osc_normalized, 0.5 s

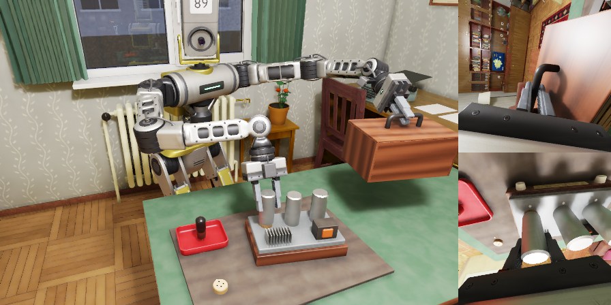R 591 -206 133, 38 -17 -91, 41 91 0, 41. L 754 156 334, 75 -50 -42, -35 23 -91, 12. Base. Camera 1040 -753 641, -66 60 -45, 67 74 0

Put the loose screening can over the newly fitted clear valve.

[-0.008, -0.013, -0.082, -0.002, -0.003, -0.387, 0.44, 0.000, 0.000, 0.000, 0.000, 0.000, 0.000, 1.00, 0.000, 0.000, 0.000]
